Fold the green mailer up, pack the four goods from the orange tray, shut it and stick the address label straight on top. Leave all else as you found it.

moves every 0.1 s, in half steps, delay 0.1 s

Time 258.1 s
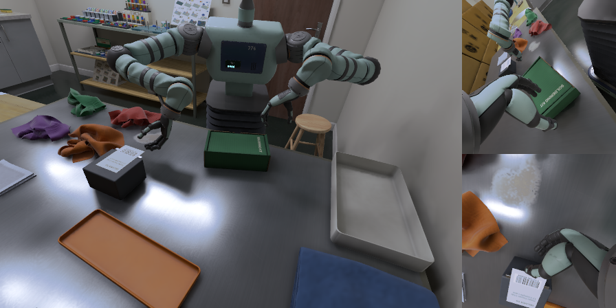C537 R433612409422534447528594519031t513517605i518561605m504561605e403564465 L542592418514599499599486498061t513498605i518423605m503424605e618556456

R479496456
R481496457
R485496466
R492496482
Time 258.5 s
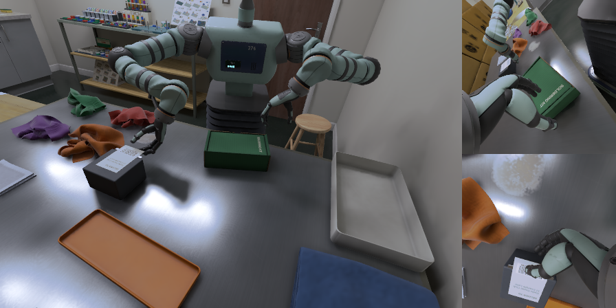C537 R429612400422534447529594519031t513517605i518561605m504561605e405565463 L542592418514599499599486498061t513498605i518423605m503424605e618556456

hold
hold
hold
Rt500504500i500498500m500498500
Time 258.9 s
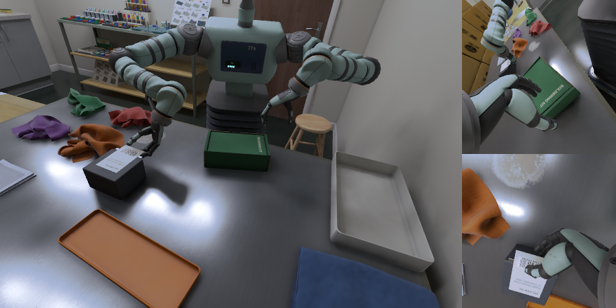C537 R429612398422534447528594519031t513517605i518561605m504561605e405565463 L542592418514599499599486498061t513498605i518423605m503424605e618556456

Rt500506500i500496500m500496500
Ri500496500
Rt500505500i500496500m500496500
Rt500505500i500496500m500496500
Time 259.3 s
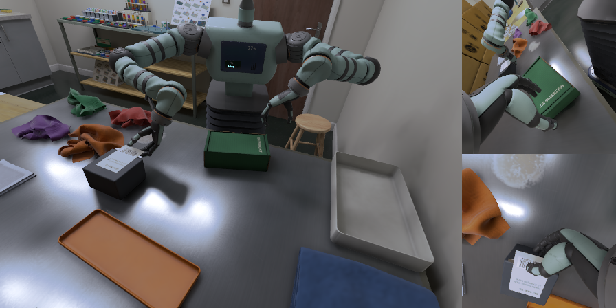C537 R429612398422534447528594519023t513522605i518558605m504558605e405565463 L542592418514599499599486498061t513498605i518423605m503424605e618556456

Ri500496500m500496500
Rt500505500i500496500m500496500
Rt500505500i500496500m500496500
Rt500505500i500496500m500496500
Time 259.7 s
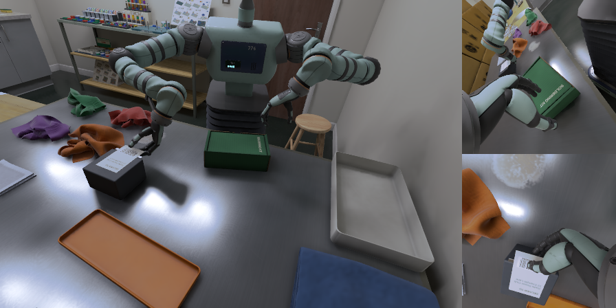C537 R429612398422534447528594519014t513527605i518554605m504554605e405565463 L542592418514599499599486498061t513498605i518423605m503424605e618556456

Rt500505500i500496500m500496500
Rt500505500i500495500m500496500
Rt500505500i500495500m500496500
Rt499504500i500495500m500496500
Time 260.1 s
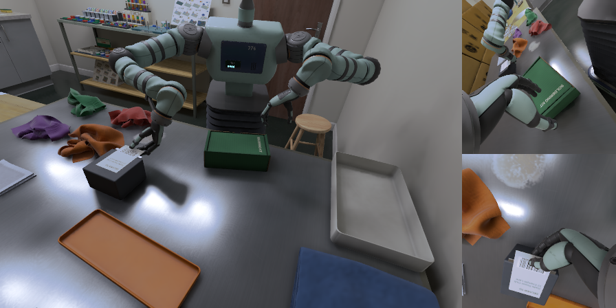C537 R429612398422534447528594519003t513533605i518548605m504548605e405565463 L542592418514599499599486498061t513498605i518423605m503424605e618556456

Ri500495500m500495500
Rt500501499i500498500m500495500
Rt500507497i500497498m500499499
Rt501515494i499493496m500498498
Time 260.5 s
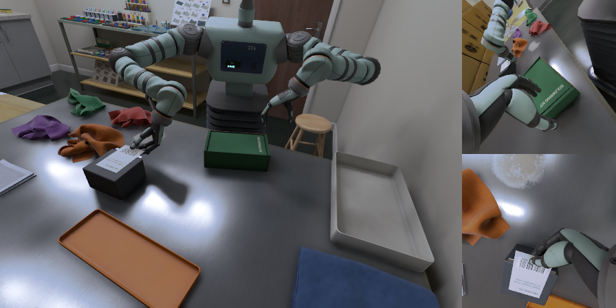C537 R429612398422534447528594519000t513534605i518545606m504545606e405565463 L542592418514599499599486498061t513498605i518423605m503424605e618556456

Rt502522491i499489495m500496497
R501494503t502522491i499488495m500494497
R502484501t503520491i499487494
R500472500m501494496
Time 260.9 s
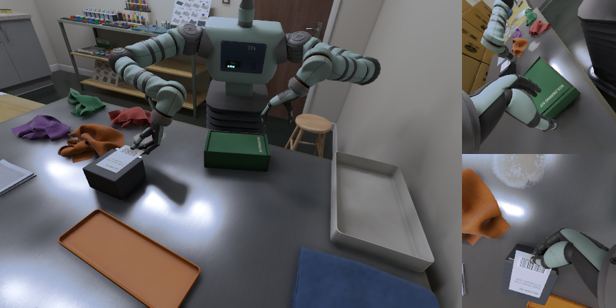C537 R429612398422534447528594519000t513537604i518545605m503546605e405565463 L542592418514599499599486498061t513498605i518423605m503424605e618556456

R499468497m501493496
R499464497
R499456497500500500500
R499448497
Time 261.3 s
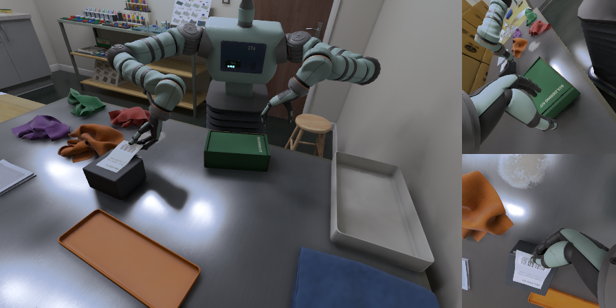C537 R428606397422534447528594519000t513538604i518545605m504546605e404562463 L542592418514599499599486498061t513498605i518423605m503424605e618556456

R502444497500496500500
R509446500500490500500
R525458509500478500500
R539472517500468500500
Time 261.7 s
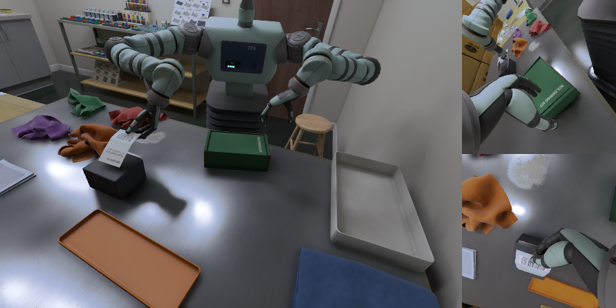C537 R430594397426535442527594521000t513538604i518545605m504546605e403555463 L542592418514599499599486498061t513498605i518423605m503424605e618556456

R544484520500466500500
R544490520499464502500
R544492520500464500500
R544494520500464500500
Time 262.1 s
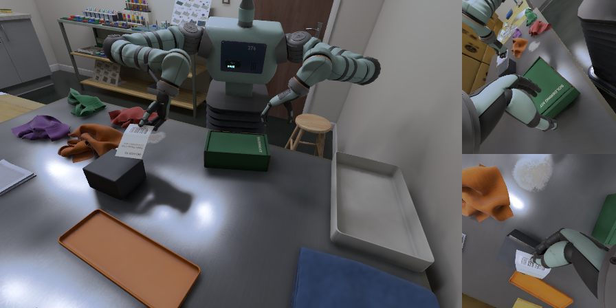C537 R440591400444534424520594527000t513538604i518545605m504546605e402555465 L542592418514599499599486498061t513498605i518423605m503424605e618556456

R544494520500464500500e498518503
R544492520500464500500
R544494520500464500500
R544492520500464500500
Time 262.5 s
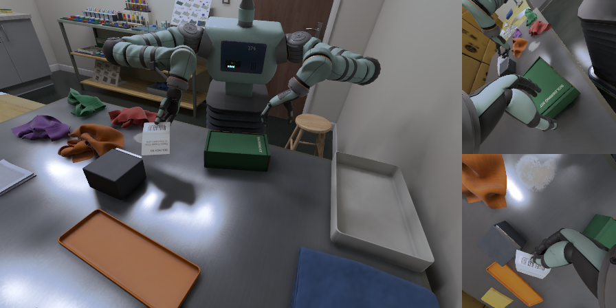C537 R451590404467534412512594532000t513538604i518545605m504546605e401558466 L542592418514599499599486498061t513498605i518423605m503424605e618556456

R544492520500464500500
R542494519500464500500
R543494517500464500500
R543494517500464500500
